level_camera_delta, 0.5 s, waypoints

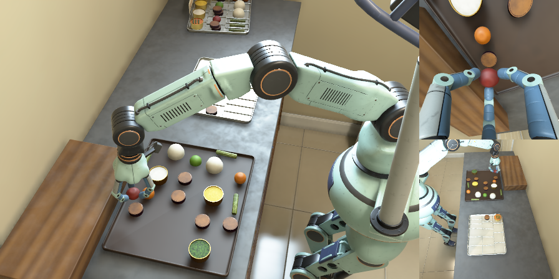R -218 963 709, -9 100 0, 28 2 -96, 33, tips 0 -25 146, 21 12 146, -21 12 146. Base. Camera 1067, -1 73 68, 100 1 0

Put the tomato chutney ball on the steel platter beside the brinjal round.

R556499614500500499485t500503499i497498499m503498499 B500500500
